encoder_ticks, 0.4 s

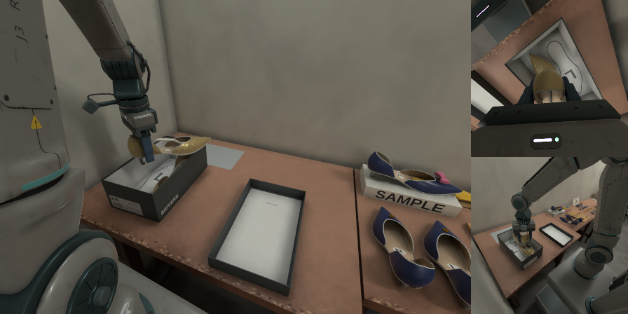R joints -21 13 13 122 -4 47 -119, 389 216 152, -1 -1 -100, 41 91 -1, 50. Torso joints 459. Base. Camera 43 -219 449, 77 37 -52, 44 -90 1
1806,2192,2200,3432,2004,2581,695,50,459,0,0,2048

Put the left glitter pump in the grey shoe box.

1807,2192,2263,3442,1984,2572,494,41,459,0,0,2048
